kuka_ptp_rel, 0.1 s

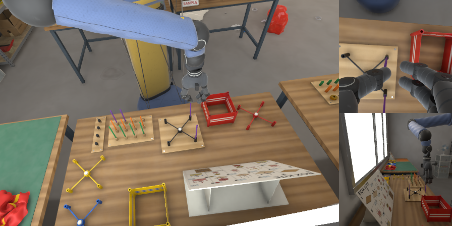R joints 85 35 -113 108 -62 -8 96, 654 -121 190, -3 9 -100, 41 91 7, 14, tips 0 -19 177, 15 17 178, -15 17 178. Torso joints 888. Base. Camera 1110 -499 869, -53 27 -80, 53 85 -7

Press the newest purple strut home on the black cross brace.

PTP_REL {A1 0.19, A2 0.09, A3 0.11, A4 0.29, A5 -0.19, A6 0.06, A7 0.21}
GRIP(19.7)
